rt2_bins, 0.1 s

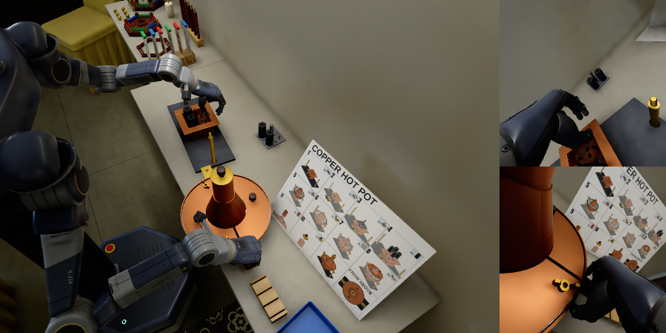R 425 -353 829, 2 0 -100, 100 0 2, 37, tips 15 11 124, 15 83 126, 7 43 74, -10 40 66, -22 39 60. L 522 171 925, 1 1 -100, -99 11 -1, 24, tips 15 -26 125, 23 -66 125, 6 -66 125, -10 -40 66, -22 -39 60. Base. Camera 287 -706 1741, 25 57 -79, 91 -41 -1

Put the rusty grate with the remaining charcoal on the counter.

0 128 128 128 128 128 128 158 128 128 128 128 128 128 128 128 128 128 128 128 128 128 128 119 140 128 128 128 132 202 128 130 129 128 126 129 128 126 129 128 128 130 128 128 129 128 128 128
